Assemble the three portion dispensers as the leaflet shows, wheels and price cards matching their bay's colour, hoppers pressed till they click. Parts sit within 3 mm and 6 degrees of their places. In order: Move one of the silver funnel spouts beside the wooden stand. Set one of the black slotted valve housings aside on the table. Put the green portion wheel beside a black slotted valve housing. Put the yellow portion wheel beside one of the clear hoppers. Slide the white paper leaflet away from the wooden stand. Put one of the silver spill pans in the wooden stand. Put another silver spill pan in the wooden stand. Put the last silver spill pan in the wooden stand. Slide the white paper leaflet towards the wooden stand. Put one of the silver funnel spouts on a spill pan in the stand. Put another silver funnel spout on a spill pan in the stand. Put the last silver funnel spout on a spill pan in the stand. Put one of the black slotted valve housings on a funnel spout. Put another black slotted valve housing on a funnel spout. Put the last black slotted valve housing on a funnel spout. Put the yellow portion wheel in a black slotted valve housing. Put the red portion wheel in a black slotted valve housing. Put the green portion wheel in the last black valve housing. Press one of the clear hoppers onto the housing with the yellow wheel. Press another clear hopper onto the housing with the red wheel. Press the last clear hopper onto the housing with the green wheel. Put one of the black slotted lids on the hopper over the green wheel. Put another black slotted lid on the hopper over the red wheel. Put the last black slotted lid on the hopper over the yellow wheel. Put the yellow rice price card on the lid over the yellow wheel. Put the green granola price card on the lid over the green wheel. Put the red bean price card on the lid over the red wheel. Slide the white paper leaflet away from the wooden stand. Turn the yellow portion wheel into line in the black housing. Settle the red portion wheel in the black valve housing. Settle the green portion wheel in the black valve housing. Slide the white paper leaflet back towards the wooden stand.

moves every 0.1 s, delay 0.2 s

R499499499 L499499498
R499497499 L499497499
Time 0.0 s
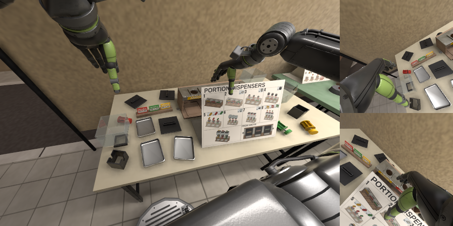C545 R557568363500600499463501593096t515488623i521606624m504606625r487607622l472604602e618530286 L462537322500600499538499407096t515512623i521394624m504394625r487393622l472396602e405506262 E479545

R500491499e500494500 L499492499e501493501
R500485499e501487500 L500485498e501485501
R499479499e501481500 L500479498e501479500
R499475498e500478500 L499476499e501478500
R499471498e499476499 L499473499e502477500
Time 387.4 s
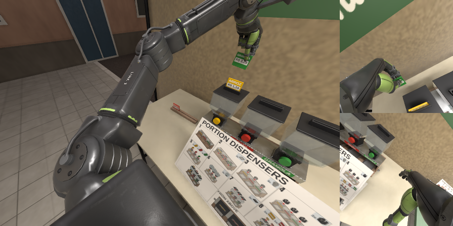C543 R607571228499600499572501570096t515474615i521620615m504620616r487621613l472616593e600549140 L582536372515599494428507431000t515461624i524447625m506447625r490457556l478458551e489524342 E547543

L531499457
L529502454
L526505454501500500500
L524507453501501500500e522496482
L523509452501501501500e523496479
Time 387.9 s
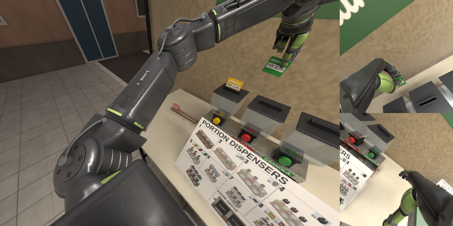C543 R607571228499600500572501570096t515474615i521620615m504620616r487621613l472616593e600549140 L601535349514599496427507432000t515461624i524447625m506447625r490457556l478458551e505519332 E547543

L522510451e523498478
L521511451e523500477
L521510452500501500500e524501474
L520510453501501501500e525501470
L518510457
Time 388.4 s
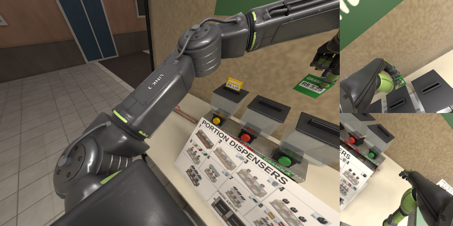C543 R607571229499600500572501570096t515474615i521620615m504620616r487621613l472616593e600549140 L616541320513599497427507433000t515461624i524447625m506447625r490457556l478458551e520518318 E547543

L513513469
L507516482
L501514494
L498509499
L498503501
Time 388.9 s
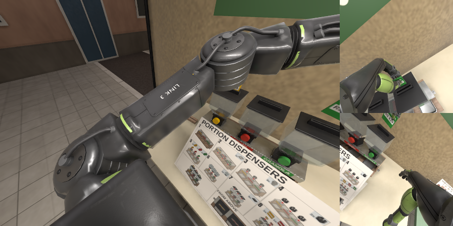C543 R607571229499600500572501570096t515474615i521620615m504620616r487621613l472616593e600549141 L624548304511599498426507433000t515461624i524447625m506447625r490457556l478458551e527520310 E547543

hold
Lt502483493m499507497
L498499499
hold
hold
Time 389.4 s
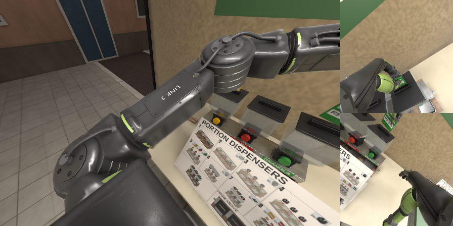C543 R607571229499600500572501570096t515474615i521620615m504620616r487621613l472616593e600549140 L624551303512599498426507433000t515461624i524447625m506447625r490457556l478458551e527521310 E547543

hold
hold
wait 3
L497499501
hold
hold
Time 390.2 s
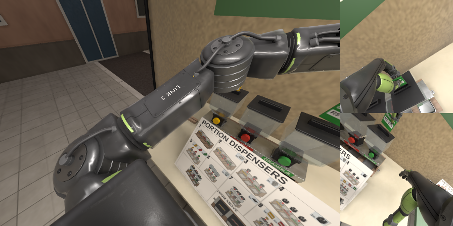C543 R607571229499600500572501570096t515474615i521620615m504620616r487621613l472616593e600549141 L624551303511599498426507433000t515461624i524447625m506447625r490457556l478458551e527521311 E547543

hold
hold
L497500499501500499500
L496501498502499498500
L495501498502498498500
L495501499502498498500
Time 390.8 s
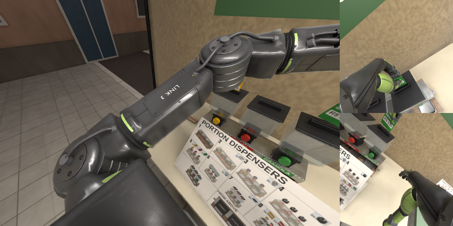C543 R607571229499600500572501570096t515474615i521620615m504620616r487621613l472616593e600549141 L623551303512599499426509433000t515461624i524447625m506447625r490457556l478458551e527521311 E547543

L497502500
L498503500t502484494i497509496
L500504498
L500503498
L497498500
